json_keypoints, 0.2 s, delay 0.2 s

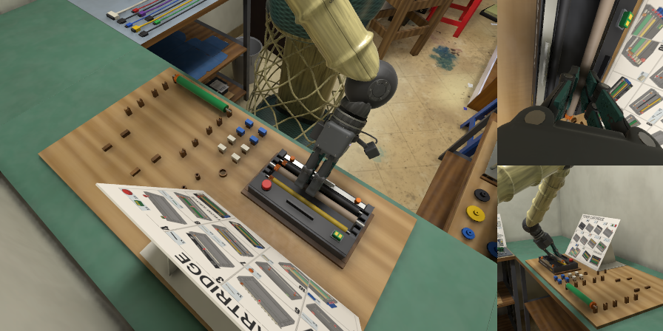R 683 276 78, 55 -8 -83, 82 -12 56, 15. Camera 986 290 585, -45 -26 -85, -51 86 1
{"arm": {"points": [616.8, 286.3, 177.3, 668.3, 278.6, 67.8, 697.2, 274.4, 87.3]}}

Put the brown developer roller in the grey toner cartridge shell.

{"arm": {"points": [617.7, 286.6, 172.0, 672.2, 278.5, 64.5, 695.4, 275.2, 80.2]}}
